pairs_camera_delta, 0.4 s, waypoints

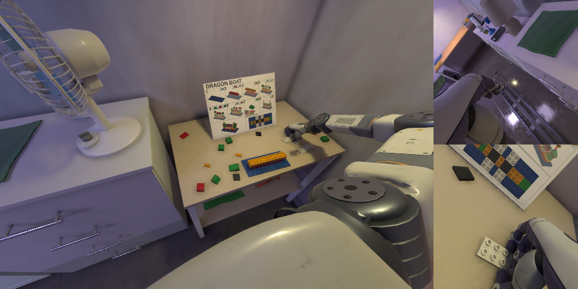R 423 -31 841, 0 67 75, -39 -69 61, 19, tips 17 20 106, 18 65 107, 6 44 74, -10 40 66, -22 39 60. L -344 22 86, -1 71 70, 100 -2 4, 96, tips 15 12 123, 21 -106 124, 4 -106 125, -13 -107 122, -28 -104 102. Base. Head -29 48. Camera 601, 0 -67 -74

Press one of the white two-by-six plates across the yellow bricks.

R: position x=+0 y=+1 z=+0 grip=-18 thumb thumb_x=+1 thumb_y=+8 thumb_z=-1 index index_x=+1 index_y=-5 index_z=-2 middle middle_x=+0 middle_y=+0 middle_z=-5 ring ring_x=+0 ring_y=+0 ring_z=-5 little little_x=+1 little_y=+0 little_z=-3 | L: position x=+0 y=+0 z=+0 | head pan=+0.1 tilt=+0.0
